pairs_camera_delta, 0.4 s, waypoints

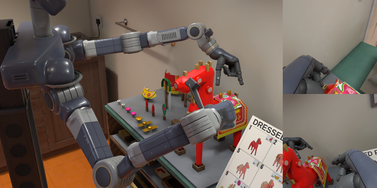R 208 51 1007, -13 9 99, 95 -26 15, 70, tips 15 -12 123, 15 103 125, 6 44 74, -10 40 66, -21 39 60. L 337 -47 1287, 2 99 -12, -100 3 2, 51, tips 14 -2 126, 15 -91 128, 6 -44 73, -10 -41 62, -21 -39 57. Base. Camera 832, -4 -90 -44

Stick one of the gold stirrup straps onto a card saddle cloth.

R: position x=+0 y=+0 z=+0 rotation rx=-0.5 ry=-0.1 rz=-0.1 grip=-1 thumb thumb_x=+0 thumb_y=+0 thumb_z=+0 index index_x=+0 index_y=+2 index_z=-1 middle middle_x=+0 middle_y=+0 middle_z=+0 ring ring_x=+1 ring_y=+0 ring_z=+0 little little_x=+0 little_y=+0 little_z=+0 | L: position x=+0 y=+0 z=+0 rotation rx=+0.0 ry=+0.1 rz=-0.3 grip=+21 thumb thumb_x=+1 thumb_y=+14 thumb_z=-3 index index_x=+0 index_y=-15 index_z=-5 middle middle_x=+0 middle_y=+0 middle_z=+0 ring ring_x=+0 ring_y=+0 ring_z=+3 little little_x=+0 little_y=+0 little_z=+1 | base forward=+0 left=+0 turn_left=+0.0
